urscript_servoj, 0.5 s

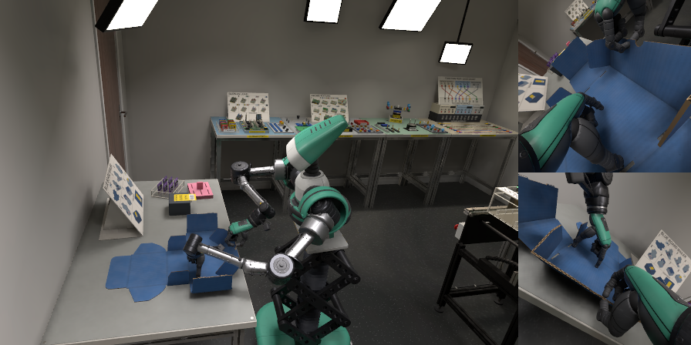R joints 93 11 -99 121 32 -99 105, 393 95 906, 22 2 -98, 97 8 22, 0, tips 17 36 106, 20 52 106, 6 43 67, -10 40 59, -21 40 54. L joints 60 39 -44 77 93 -88 -70, 536 182 865, 0 -2 -100, 10 100 -1, 65, tips 16 9 122, 15 -98 126, 7 -44 74, -9 -41 66, -21 -39 60. Torso joints 226. Base. Camera 529 1429 1845, -15 -91 -40, -99 14 7
servoj([1.6154, 0.1871, -1.7250, 2.1070, 0.5649, -1.7210, 1.8350]) # right
rq_move(255) # right
set_thumb([0.017, 0.036, 0.106]) # right
set_index([0.020, 0.052, 0.106]) # right
set_middle([0.006, 0.043, 0.067]) # right
set_ring([-0.010, 0.040, 0.059]) # right
set_little([-0.021, 0.040, 0.054]) # right
servoj([1.0537, 0.6862, -0.7667, 1.3412, 1.6267, -1.5336, -1.2260]) # left
rq_move(83) # left
set_thumb([0.016, 0.009, 0.122]) # left
set_index([0.015, -0.098, 0.126]) # left
set_middle([0.007, -0.044, 0.074]) # left
set_ring([-0.009, -0.041, 0.066]) # left
set_little([-0.021, -0.039, 0.060]) # left
set_torso([0.226])
set_base([0.000, 0.000, 0.0000])

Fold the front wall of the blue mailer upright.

servoj([1.6202, 0.2187, -1.5952, 1.9170, 0.8255, -1.5859, 1.6200]) # right
set_thumb([0.021, 0.056, 0.092]) # right
set_index([0.022, 0.037, 0.096]) # right
set_middle([0.006, 0.045, 0.063]) # right
set_ring([-0.010, 0.042, 0.056]) # right
set_little([-0.021, 0.042, 0.050]) # right
servoj([1.0438, 0.6763, -0.7824, 1.3186, 1.6108, -1.5255, -1.2407]) # left
rq_move(88) # left
set_thumb([0.017, 0.008, 0.123]) # left
set_index([0.016, -0.097, 0.126]) # left
set_little([-0.021, -0.039, 0.059]) # left
set_torso([0.225])
set_base([0.000, 0.000, -0.0002])
